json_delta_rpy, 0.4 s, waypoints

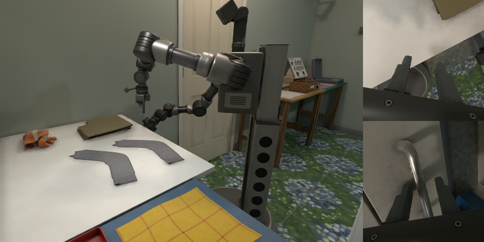R 655 -130 684, 56 66 -50, -32 -38 -87, 36. L 561 34 893, 6 -3 -100, 14 -99 4, 38. Base. Camera 135 1108 1235, 17 -93 -33, -98 -18 0

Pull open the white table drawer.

{"right": {"position": {"x": 0.1, "y": 0.2, "z": 0.0}, "grip": 0.17}, "left": {"position": {"x": 0.2, "y": 0.2, "z": -0.3}}}
